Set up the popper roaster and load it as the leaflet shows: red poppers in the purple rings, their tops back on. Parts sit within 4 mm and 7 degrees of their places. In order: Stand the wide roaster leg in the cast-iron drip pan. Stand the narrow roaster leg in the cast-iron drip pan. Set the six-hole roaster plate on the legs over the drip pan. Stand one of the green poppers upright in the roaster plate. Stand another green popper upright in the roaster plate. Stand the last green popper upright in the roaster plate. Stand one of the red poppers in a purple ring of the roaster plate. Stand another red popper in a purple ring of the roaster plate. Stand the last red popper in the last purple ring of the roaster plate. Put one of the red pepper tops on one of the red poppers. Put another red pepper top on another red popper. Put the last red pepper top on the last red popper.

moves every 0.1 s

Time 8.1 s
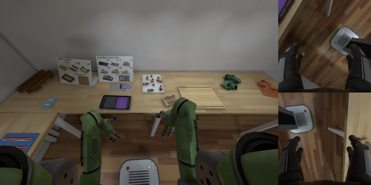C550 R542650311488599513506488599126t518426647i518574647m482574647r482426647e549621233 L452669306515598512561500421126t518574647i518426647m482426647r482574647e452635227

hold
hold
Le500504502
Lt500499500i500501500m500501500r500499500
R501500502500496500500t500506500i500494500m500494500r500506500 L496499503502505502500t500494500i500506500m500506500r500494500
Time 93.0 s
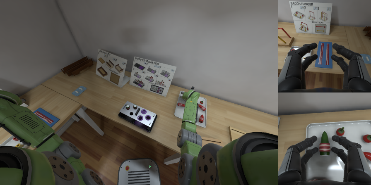C550 R613677386531577556588499452036t519474647i518527647m482527646r482474647e564632280 L325607317424557531538500593040t518528647i518472647m482472647r482528647e423615260

Rt500504500i500495500m500496500r500504500
Rt500504499i500494499m500494499r500506499
Rt500513495i500481493m500482494r500519493
R501498499t500520492i500472487m500471488r500529487
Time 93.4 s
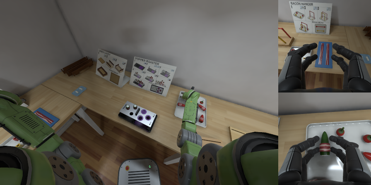C550 R613677386531576556588499452019t519482645i518517645m482522646r482479646e564632280 L325607317424557531538500593040t518528647i518472647m482472647r482528647e423615260

R501490499t500496502i500505502m500499501r500500501
R500481499r500498501
R500473499
R500471499
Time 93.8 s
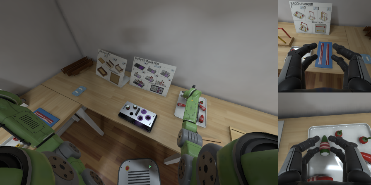C550 R613671386531576557588500452024t519479647i518519646m482523647r482477647e564630280 L325607317424557531538500593040t518528647i518472647m482472647r482528647e423615260

R501469499r500501500
R500471499
R500476499r500502500
R500482499m500498499
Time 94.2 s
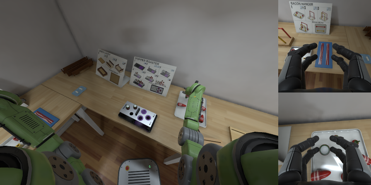C550 R613660386531576557588499452027t519478647i518521647m482523647r482476647e564628281 L325607317424557531538500593040t518528647i518472647m482472647r482528647e423615260

R500490499m500497499r500503500
Rr500503499
Re501493501
R501499499r500504499
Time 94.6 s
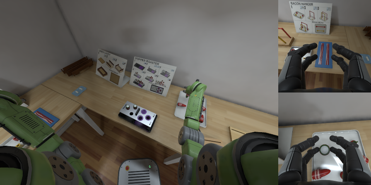C550 R613657386531576556588499452027t519478647i518521647m482523647r482477647e564626281 L325607317424557531538500593040t518528647i518472647m482472647r482528647e423615260

Rm500497499
Rr500504499
R499498499
R492491497500498501500
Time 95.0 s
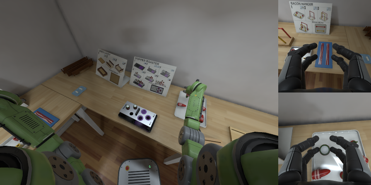C550 R613657386531577556588499452027t519478647i518521647m482523647r482477647e564626281 L325607317424557531538500593040t518528647i518472647m482472647r482528647e423615260

R483483494499495501500m500496499
R473472490499492500500
R465466487498491500500
R459462485498489501500r500505498
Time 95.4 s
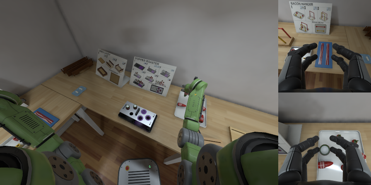C550 R603647383525577558592499461027t519478647i518521647m482523647r482477647e561625278 L325607317424557531538500593040t518528647i518472647m482472647r482528647e423615260

R456464485497488502500
R453469484497487501500
R449475483497486501500
R446482482496485501500m500495499
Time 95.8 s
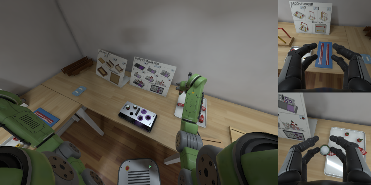C550 R584635377514579559597499477027t519478647i518521647m482523647r482478646e557622274 L325607317424557531538500593040t518528647i518472647m482472647r482528647e424615260

R445488481496484501500
R444494481496484501500
R444497481496484501500m500495498
R443499481496484501500
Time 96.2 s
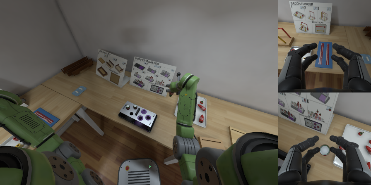C550 R561631369502582557600499499027t519478647i518521647m482523647r482478646e552621269 L325607317424557531538500593040t518528647i518472647m482472647r482528647e424615260

R443500481496484501500r500505499
R444500481497484501500m500495499
R444499481497484500500
R444500481496484500500m500494499
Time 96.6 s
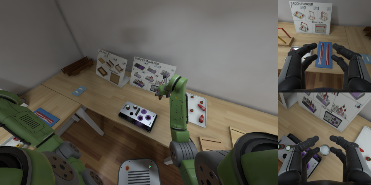C550 R540631363491584553598499518027t519478647i518521647m482523646r482478646e548621265 L325608317424557531538500593040t518528647i518472647m482472647r482528647e424615260

R444500481496484500500
R444502481497484500500
R444504481497484500500
R445508481497485500500r500506499
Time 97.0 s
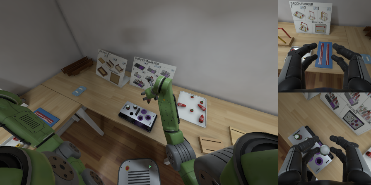C550 R514632354480587545591499542027t519478647i518521647m482522647r482478647e544620264 L325608318424558531538500593040t518528647i518472647m482472647r482528647e424615260

R446512482497485499500
R448517483497485499500
R450521483497485499500
R457522485498488500500
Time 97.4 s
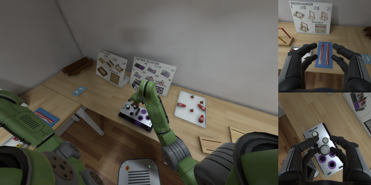C550 R491639347474589536580499560027t519478647i518521647m482522647r482478647e539621265 L325608318424558531538500593040t518528647i518472647m482472647r482528647e424615260

R465523488499490500500
R479521492499494500500
R490518495499497501500m500494498
R498511498500499501500r500507498
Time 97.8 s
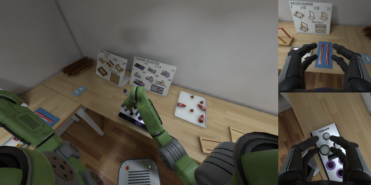C550 R481647344471590532574500567027t519478647i518521647m482522647r482478647e537623265 L326608317424558531538500593040t518528647i518472647m482472647r482528647e424615260

R501504499
hold
hold
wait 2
R502499499
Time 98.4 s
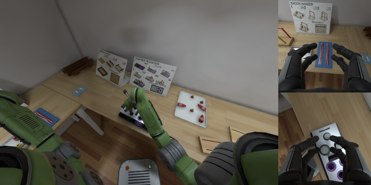C550 R481649344471590532574500567027t519478647i518521647m482522647r482478647e537624264 L325608317424558531538500593040t518528647i518472647m482472647r482528647e424615260

R503499499
hold
hold
hold
R501507498
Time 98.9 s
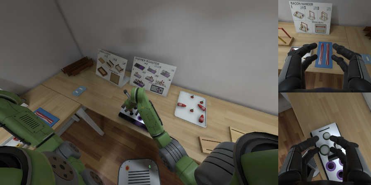C550 R481649344471590532574500567027t519478647i518521647m482522647r482478647e537624264 L325608317424558531538500593040t518528647i518472647m482472647r482528647e424615260

R502514496m500493499
R504518495
R504517495
R504517495m500493498r500507497
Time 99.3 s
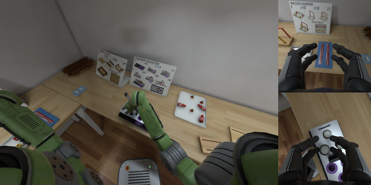C550 R482655342471590532574500567027t519478647i518521647m482522647r482478647e539627261 L325608317424558531538500593040t518528647i518472647m482472647r482528647e424615260

R504515495
R504512495
R504510496r500507498
R503506497
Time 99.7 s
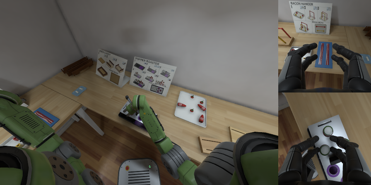C550 R483660341471590532574500567027t519478647i518521647m482522647r482478646e541629259 L325608318424558531538500593040t518528647i518472647m482472647r482528647e424615260

hold
R501501499
Rm500493498
Rt500498500i500503500m500496498r500505499
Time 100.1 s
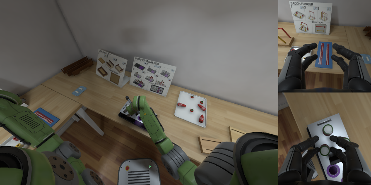C550 R483661341471590532574500567027t519478647i518521647m482522647r482478646e541629259 L325608318424558531538500593040t518528647i518472647m482472647r482528647e424615260

Rt500494500i500507500m500501498r500500499
R501500499m500502498r500499500
Rm500502499r500497500
Rm500502500r500497500
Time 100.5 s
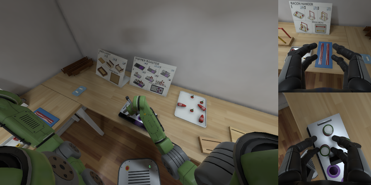C550 R483662341471590532574500567039t519472647i518528647m482524645r482477646e541629259 L325608318424558531538500593040t518528647i518472647m482472647r482528647e424615260

Rm500503501r500496501
Rm500504502r500496501
Rm500503501
R501498499
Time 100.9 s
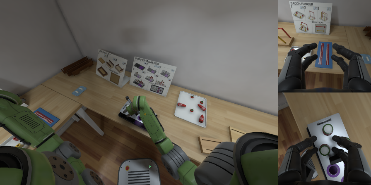C550 R483662341471590532574500567040t519472647i518528647m482528647r482472647e541629259 L325608318424558531538500593040t518528647i518472647m482472647r482528647e424615260

R501489499
R502479499
R506473501500503500500
R512474502501508501500
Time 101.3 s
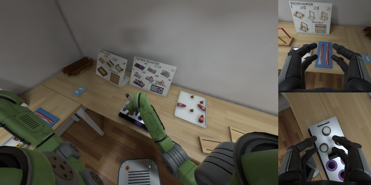C550 R485653341471590533576500565040t519472647i518528647m482528646r482472647e540627260 L325608318424558531538500593040t518528647i518472647m482472647r482528647e424615260

R523485504502515501500
R533496506503522501500
R540502507504527501500
R542504508504528501500
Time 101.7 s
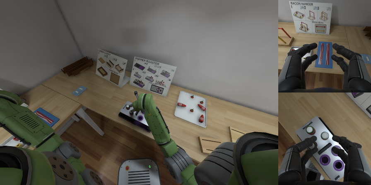C550 R498651344482588545592500538040t519472647i518528647m482528646r482472647e543628256 L325608318424558531538500593040t518528647i518472647m482472647r482528647e424615260

R542505508505528501500
R542504509505529500500
R541504509505529500500
R541504509505529499500
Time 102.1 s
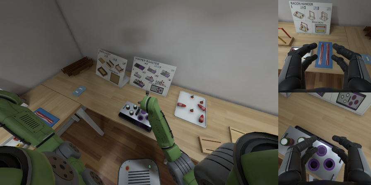C550 R515653349501584554600500498040t519472647i518528647m482529646r482472647e546631252 L325608318424558531538500593040t518528647i518472647m482472647r482528647e424615260

R542504509505529498500
R542504510505529498500
R541504510504528498500
R541504510504529498500
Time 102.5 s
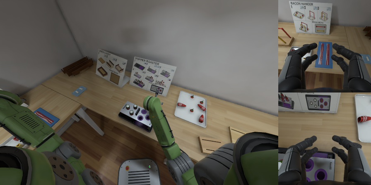C550 R533655353525581553591499459040t519472647i518528647m482529646r482472647e546632253 L325608318424558531538500593040t518528647i518472647m482472647r482528647e424615260

R541503510504529497500
R542504510504529496500
R542504510503529496500
R542504511503529496500
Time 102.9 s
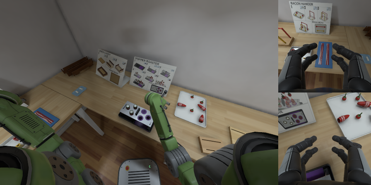C550 R551656357548577542567498426040t519472647i518528647m482529646r482472647e544632259 L325608318424558531538500593040t518528647i518472647m482472647r482528647e424615260

R542504511503529496500
R542504511503529496500
R541503511503529495500
R541504511502528495500
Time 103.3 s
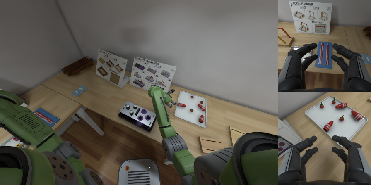C550 R568658361566572521532499405040t519472647i518528647m482529646r482472647e543629272 L325608317424558531538500593040t518528647i518472647m482472647r482528647e424615260

R542504512501528495500
R543504512501528496500
R543504512501528495500
R541504511500527495500
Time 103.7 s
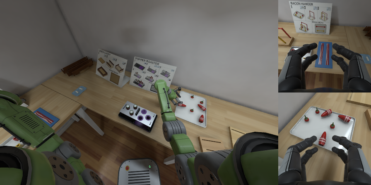C550 R585660365574567493492499400040t519472647i518528647m482529646r482472647e545624290 L325608317424558531538500593040t518528647i518472647m482472647r482528647e424615260

R537507510500524496500
R530511508500520497500
R519515504500512498500
R508515501501505500500
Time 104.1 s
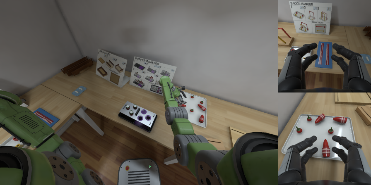C550 R596665367573564475468499405040t519472647i518528647m482529646r482472647e549615306 L325607317424557531538500593040t518528647i518472647m482472647r482528647e423615259

R502511498
hold
hold
R500499500500500500500
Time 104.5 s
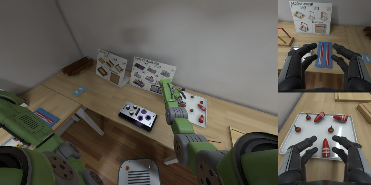C550 R596667368572564475468500405040t519472647i518528647m482529646r482472647e550616306 L325607317424557531538500593040t518528647i518472647m482472647r482528647e424615260

hold
hold
R499511497500498500500
R498520495500496500500
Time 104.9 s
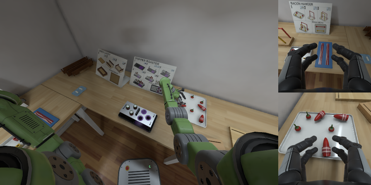C550 R596670367573564476469499405040t519472647i518528647m482529646r482472647e550616306 L325608317424558531538500593040t518528647i518472647m482472647r482528647e424615260

R498525495
R500520498
R501512499
hold
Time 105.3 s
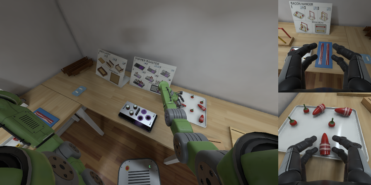C550 R595677367573564477470499404040t519472647i518528647m482529646r482472647e549619306 L325607317424558531538500593040t518528647i518472647m482472647r482528647e424615260

hold
hold
hold
hold
Rt500506500i500494500m500495500r500505500
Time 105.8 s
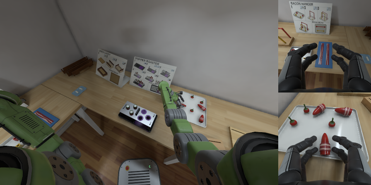C550 R595677367573564477471500404040t519472647i518528647m482529646r482472647e549619306 L325607317424557531538500593040t518528647i518472647m482472647r482528647e424615260

hold
Rr500505500
Rt500504499i500495499m500496499r500505499
R500495499t500501500i500499500m500498500r500502500
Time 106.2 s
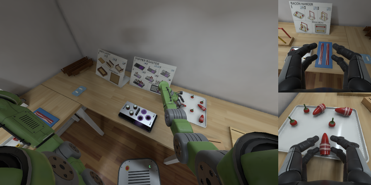C550 R595677367573564477471500404029t519478647i518523647m482524646r482477647e549619305 L325607317424558531538500593040t518528647i518472647m482472647r482528647e424615260

R500486499m500498500
R501477499t500499500m500497500
R501472498m500497500
R501470498r500502499
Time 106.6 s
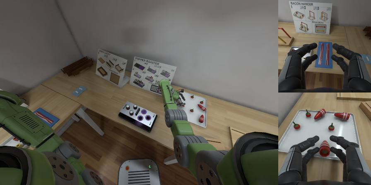C550 R595669367573564478471500404027t519478647i518522647m482523647r482477647e549619304 L325607317424557531538500593040t518528647i518472647m482472647r482528647e424615260

R501470498500500500500m500497500
R501474499r500503499
R501479499
R500486499
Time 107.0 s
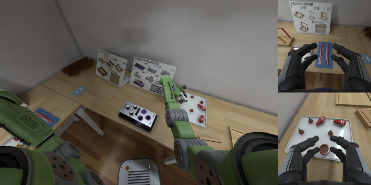C550 R595659367573564478471500404027t519478647i518522647m482523647r482477647e549616303 L325607317424557531538500593040t518528647i518472647m482472647r482528647e424615260

R500493499m500497499
Rr500504500
Rm500496499
Rr500504499
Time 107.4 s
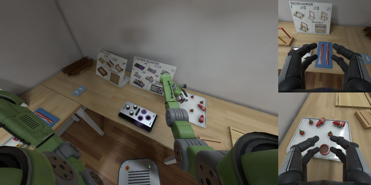C550 R595657367573564478471500404027t519478647i518522647m482523647r482477647e549615303 L325607317424557531538500593040t518528647i518472647m482472647r482528647e424615260

hold
R499499498500499500500r500504499
R489497495501496501500r500504499
R477495491501493502500
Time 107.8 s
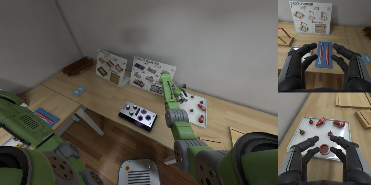C550 R593657366573565479473500404027t519478647i518522647m482523647r482477647e548616301 L325607317424557531538500593040t518528647i518472647m482472647r482528647e424615260

R463493487501489504500r500505499
R454491484500487504500m500496498
R448490482500485505500r500505498
R446491482500484505500
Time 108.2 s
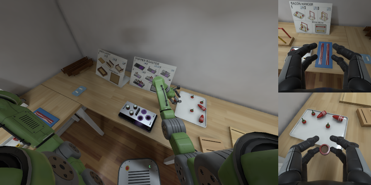C550 R576653361572569494491500400027t519478647i518522647m482523646r482478647e542620289 L325607317424558531538500593040t518528647i518472647m482472647r482528647e424615260

R445491482499483505500m500495499
R446491482499484505500
R446491482499484506500
R446491482499484506500
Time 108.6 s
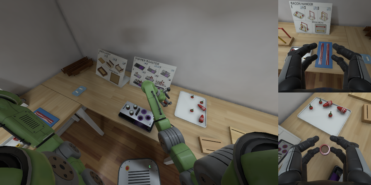C550 R553650355567574510515500401027t519478647i518522647m482523647r482478646e537621277 L325608317424558531538500593040t518528647i518472647m482472647r482528647e424615260

R446490482498484505500r500505499
R446490482498484505500m500494499
R446490483498484505500
R447492483498484505500
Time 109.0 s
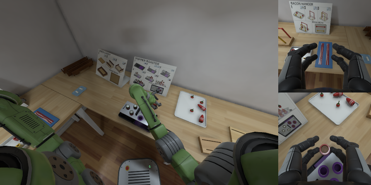C550 R530646348558578524538500407027t519478647i518522647m482522647r482478646e534619271 L325608317424558531538500593040t518528647i518472647m482472647r482528647e424615260

R453495485497486505500
R462499487498488504500
R477507492498493503500m500494498
R490512496499496502500r500506499
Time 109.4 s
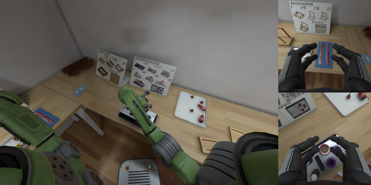C550 R515645344550581530552500415027t519478647i518522647m482522647r482478647e531618268 L325608318424558531538500593040t518528647i518472647m482472647r482528647e424615260

R498509499
R500503499
hold
hold
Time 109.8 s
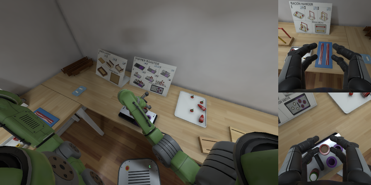C550 R513648343548582531554500416027t519478647i518522647m482522647r482477647e531620268 L325608317424558531538500593040t518528647i518472647m482472647r482528647e424615260

R500506499
R498514500r500507498
R498518500
R499518500
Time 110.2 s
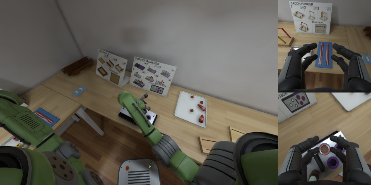C550 R512654344548582530554500416027t519478647i518522647m482522647r482478647e530622268 L325608317424558531538500593040t518528647i518472647m482472647r482528647e424615260

R501516499
R501515499r500507498
R501513499
R500511499
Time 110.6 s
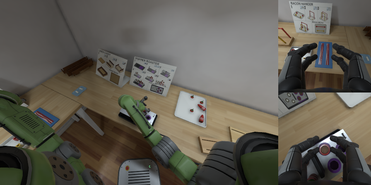C550 R512660344548582531554500416027t519478647i518522647m482522647r482478647e531626267 L325608317424558531538500593040t518528647i518472647m482472647r482528647e424615260

hold
R501502499r500507498
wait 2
Rt500497500i500503500m500497499r500504499
Rt500493500i500507500m500501499r500499499
